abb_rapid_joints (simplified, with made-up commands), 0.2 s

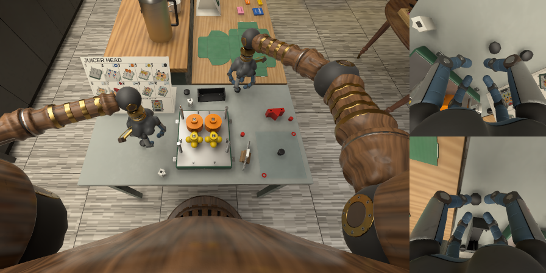R joints 25 69 -95 55 76 -74 -120, 830 -198 68, -1 0 -100, -89 46 1, 47, tips 0 -33 179, 34 0 178, 0 34 179, -34 0 179. L joints 67 70 -117 125 58 -81 -16, 481 256 100, 0 -1 -100, -16 99 0, 46, tips 0 33 179, 32 0 179, 0 -33 179, -32 0 179. Torso joints 462. Base. Head 0 64. Camera 101 2 885, 43 0 -90, 0 -100 0
T_ROB_R: MoveAbsJ [25.1,69.2,-95.3,55.0,75.8,-74.5,-119.6], v10, fine, tool0;
T_ROB_R: g_MoveTo 47.4;
T_ROB_R: Set_thumb [0.0,-33.3,178.7];
T_ROB_R: Set_index [33.6,0.3,178.5];
T_ROB_R: Set_middle [0.2,33.7,178.7];
T_ROB_R: Set_ring [-33.8,-0.4,178.8];
T_ROB_L: MoveAbsJ [67.3,70.0,-116.7,125.1,58.1,-81.2,-15.6], v10, fine, tool0;
T_ROB_L: g_MoveTo 46.0;
T_ROB_L: Set_thumb [0.0,32.6,178.8];
T_ROB_L: Set_index [32.4,0.0,178.6];
T_ROB_L: Set_middle [0.3,-33.0,179.2];
T_ROB_L: Set_ring [-32.5,0.3,178.5];
Set_torso [461.7];
Set_base [0.0,0.0,0.0];
Set_head [0.1,63.9];

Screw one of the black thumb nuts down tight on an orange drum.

T_ROB_R: MoveAbsJ [24.3,68.9,-95.1,53.8,75.5,-73.5,-120.8], v50, fine, tool0;
T_ROB_R: g_MoveTo 47.1;
T_ROB_R: Set_thumb [0.0,-33.0,178.8];
T_ROB_R: Set_index [32.9,0.4,178.4];
T_ROB_R: Set_middle [0.2,33.3,178.7];
T_ROB_R: Set_ring [-33.9,-0.3,178.7];
T_ROB_L: MoveAbsJ [73.3,67.8,-117.7,123.0,55.6,-81.0,-7.6], v300, fine, tool0;
T_ROB_L: g_MoveTo 46.3;
T_ROB_L: Set_thumb [0.0,32.7,178.8];
T_ROB_L: Set_index [32.8,0.0,178.8];
T_ROB_L: Set_middle [0.3,-32.8,179.3];
T_ROB_L: Set_ring [-33.4,0.3,178.8];
Set_base [0.0,-0.1,0.0];
